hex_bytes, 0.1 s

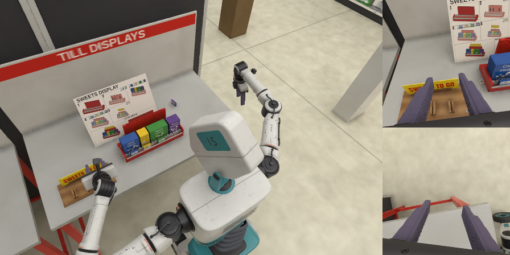R 367 1139 1128, 20 98 5, 24 0 -97, 64. L -382 1021 569, -44 58 69, 84 0 54, 51. Base. Camera 2108, 4 79 61, 100 -5 0

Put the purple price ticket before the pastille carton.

80080080080080080080080080080080080080099F84280080E
